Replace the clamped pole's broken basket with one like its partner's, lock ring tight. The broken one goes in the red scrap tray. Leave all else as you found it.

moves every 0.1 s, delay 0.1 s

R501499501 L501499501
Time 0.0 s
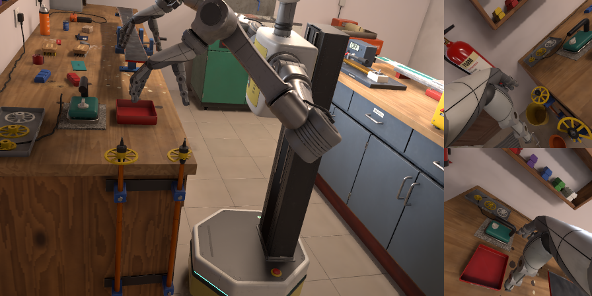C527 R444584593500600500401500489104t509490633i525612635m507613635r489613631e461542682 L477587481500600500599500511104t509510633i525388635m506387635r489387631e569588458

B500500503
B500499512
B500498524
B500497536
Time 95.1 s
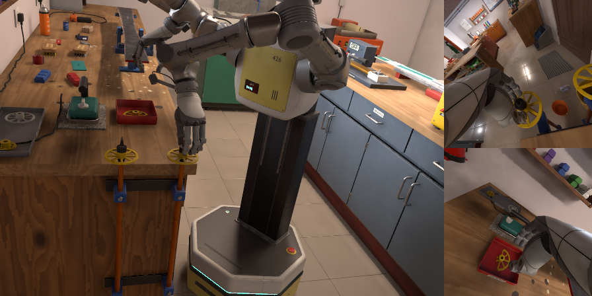C527 R454600586500600500401500483040t514522634i524578636m507579636r489579632e430542661 L494626498499600499438500578037t514476634i525422635m506422636r489422632e550538500

L501500501501442500500
L501500500501443500500
L502500500501443500500
L502500500501443501500
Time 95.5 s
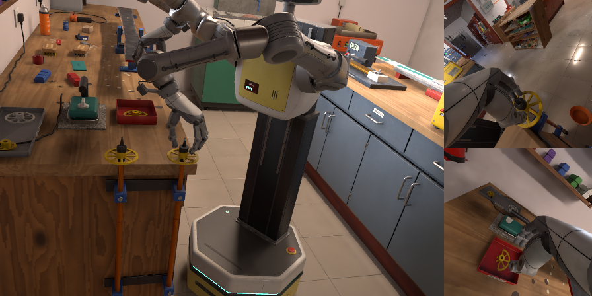C527 R454600586500600500401500483040t514522634i524578636m507579636r489579632e430542661 L493626498500600499402500518037t514476634i525422635m506422636r489422632e546546500

L502500500501442501500e510521483
L502500500501442501500
L502499500501442501500
L503500500501442501500
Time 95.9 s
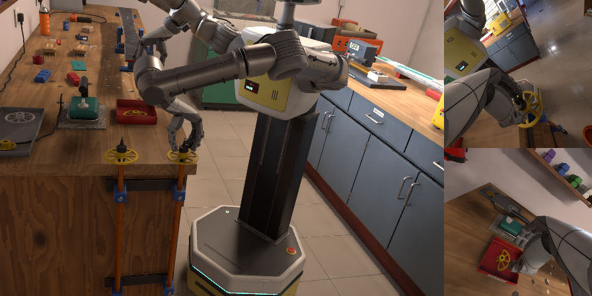C527 R454600586500600500401500483040t514522634i524578636m507579636r489579632e430542661 L493627498501600499426499432037t514476634i525422635m506422636r489422632e554555491

L502499500501442501500
L502499501501442502500
L502499501501442502500
L502498501501442502500
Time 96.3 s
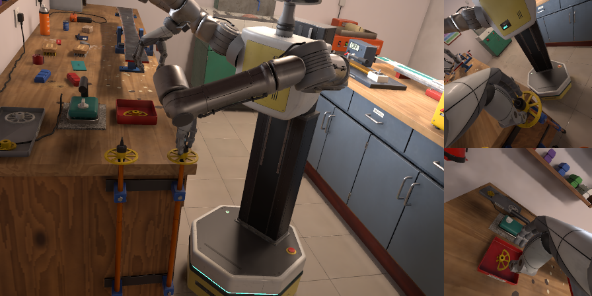C527 R454600586500600500401500483040t514522634i524578636m507579636r489579632e430542661 L494627498501600498488498401037t514476634i525422635m506422636r489422632e568554483

L502498501501446502500
L501498501501455502500
L501498501501467502500
L501498500501483502500
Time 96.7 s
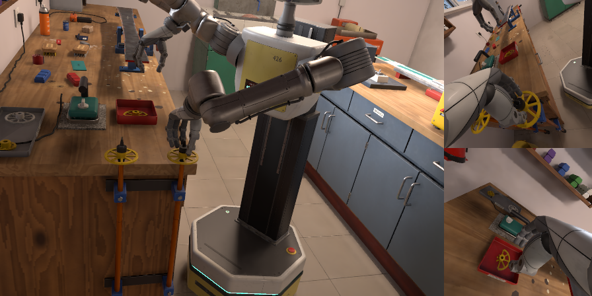C527 R454600586500600500401500483040t514522634i524578636m507579636r489579632e430542661 L494627498502600499559498419037t514476634i525422635m506422636r489422632e586549479

L501499500
hold
hold
hold
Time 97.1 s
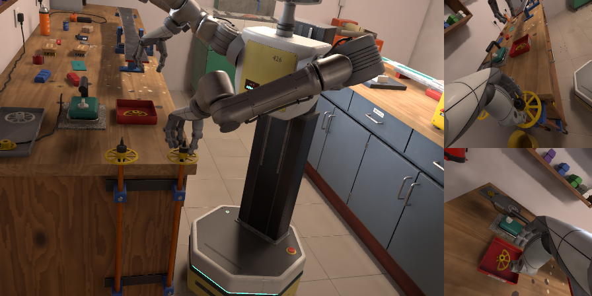C527 R454600586500600500401500483040t514522634i524578636m507579636r489579632e430542661 L494627498500600500570500429037t514476634i525422635m506422636r489422632e590547479

Li500501500m500502500r500502500
L501499501500501500500t501496500i500504500m500505499r500506500
Lt501493500i500507500m500505499
L501499501500500500500t501491500i500509500m501505500r500506500
Lt500497500i500504500m501504500r500505500
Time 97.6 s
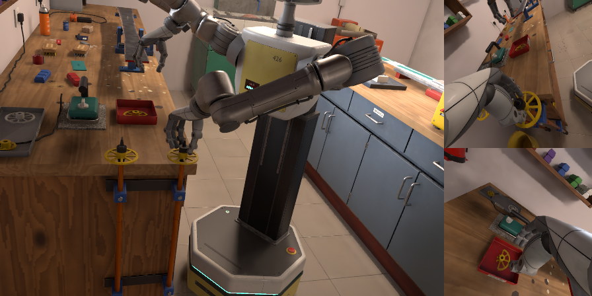C527 R454600586500600500401500483040t514522634i524578636m507579636r489579632e430542661 L494627498500600500570500428029t515472634i525426635m506427635r489427632e590547479

Lt500502500i500504500m500504500
Lt500494499i500504499m500501500r500504500
L501499500500502501500t502475492i498514496m499506498
L501499500500513501500t505459481i497522490m499511495
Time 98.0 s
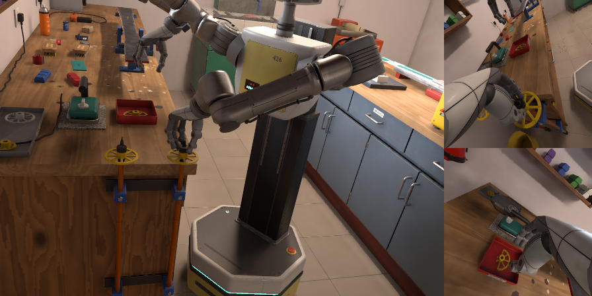C527 R454600586500600500401500483040t514522634i524578636m507579636r489579632e430542661 L494627498500600500570500428022t515470634i525432635m507430635r489433632e590547479

L500499500499527500500t505459480i497523490m500512495
L499499500499542500500t504463483m500513495r500502500
L499499501500553500500t503467485i498522491m500512495
L499499501500557500500t502470488i498519493m500511496e444516516
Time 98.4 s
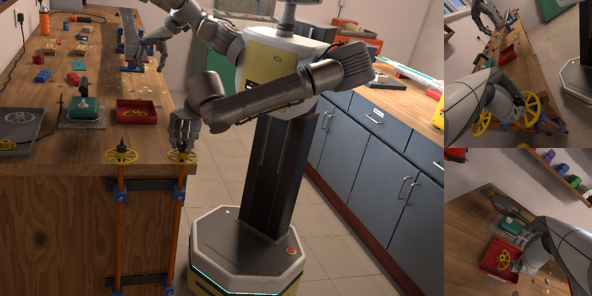C527 R454600586500600500401500483040t514522634i524578636m507579636r489579632e430542661 L494627498500600500542500409017t516465633i524433635m506431635r489435632e583552479

L499499501500558499500t502475491i498515495m500509497
L499499502499558499500t501479493i497512496m500508497
L499499502499559499500t501483494i498511496m499507497
L500499503499559500500t500485495i498509497m499506498
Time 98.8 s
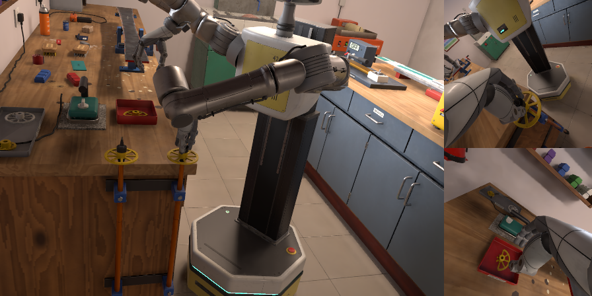C527 R454600586500600500401500483040t514522634i524578636m507579636r489579632e430542661 L494627497499600500463500407018t516466634i525434635m507431635r489436632e563557485

L500499503499558500500t500486496m500505498e465492527
L500499503499558499500t500483495i498510497
L500499503499559499500t501480494i499511497m500506498
L500499503499559499500t501479493i499512496
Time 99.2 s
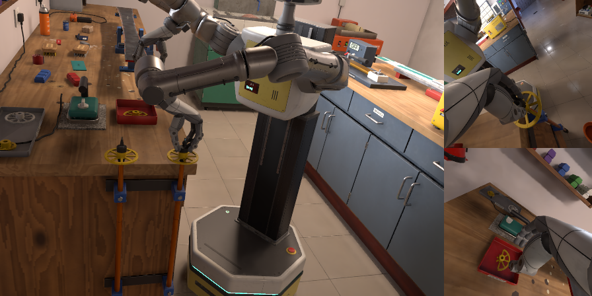C527 R454600586500600500401500483040t514522634i524578636m507579636r489579632e430542661 L494627497499600500407499463018t516467634i525434635m507431635r489436632e549554494

L501499503499559500500t501479493e495475514
L502499503499558500500t501481494
L502499503500558499500t500482494i498511496
L502499503500559499500t500482494
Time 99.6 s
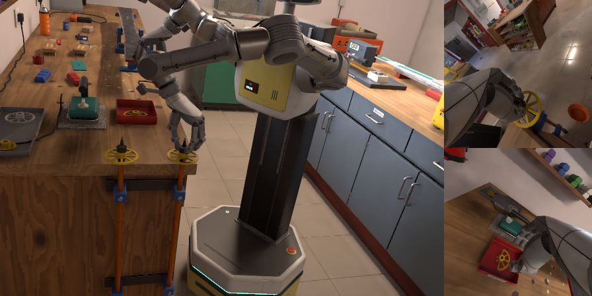C527 R454600586500600500401500483040t514522634i524578636m507579636r489579632e430542661 L493627498499600500410499543018t516466634i526434635m507431635r489436632e548544499

L503499502500559500500t500483495
L503499502500559500500t500483495i498510497e528479491
L503499502500558500500t500483495
L503499502500558500500t500483495
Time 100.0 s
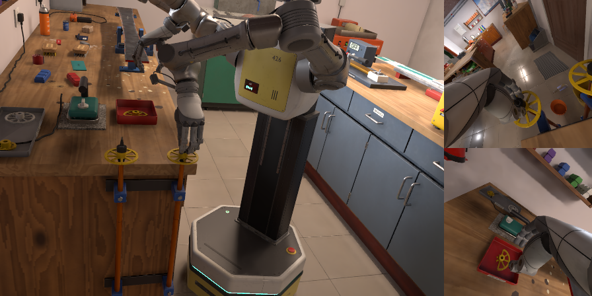C527 R454600586500600500401500483040t514522634i524578636m507579636r489579632e430542661 L493627498500600500471500596018t516466634i526434635m507431635r489436632e557534498

L503499501500558500500t500483494i498511496
L503499500500558501500t500484495e549500476
L503499500500558501500t500484495
L504499500500555501500t500483495
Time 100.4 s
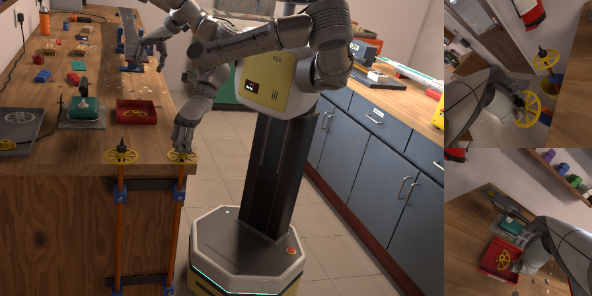C527 R454600586500600500401500483040t514522634i524578636m507579636r489579632e430542661 L493627498501600500549500587018t516466634i525434635m507431635r489436632e574531490

L504500500500551500500t500482494e539511483
L503499500501545500500t500483494e530513486
L502499500501538501500t500483494
L502499499501526502500t500483494i498512496
